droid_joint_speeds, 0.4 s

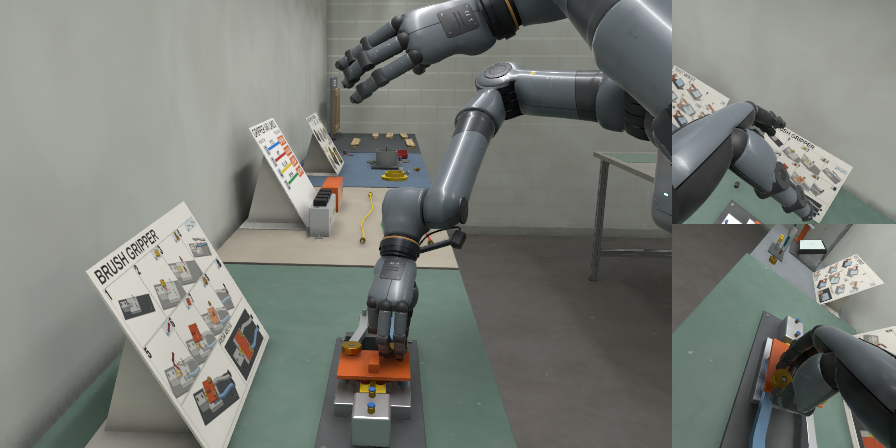R joints 76 69 -100 117 86 -24 -9, 504 -109 78, -1 -2 -100, 35 94 -2, 22, tips 17 29 123, 25 67 124, 6 67 123, -13 41 61. L joints 76 57 -34 119 -127 88 -54, 539 3 501, 49 -68 -55, -80 -60 4, 96, tips 17 13 122, 29 -106 123, 6 -107 125, -18 -107 121. Torso joints 688. Base. Camera 599 853 505, 0 -97 -23, -100 0 0

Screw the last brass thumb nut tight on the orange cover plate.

[-0.57, 0.08, 0.35, 0.23, -1.83, -0.40, 2.20, 0.93, -0.001, 0.005, -0.002, 0.000, -0.003, -0.001, 0.000, 0.000, 0.000, 0.000, 0.001, -0.007, 0.01, 0.01, 0.02, 0.00, 0.02, 0.01, -0.01, 0.00, 0.000, 0.000, 0.000, 0.000, 0.000, 0.000, 0.000, 0.000, 0.000, 0.000, 0.000, 0.000, -0.008, 0.000, 0.000, 0.000]
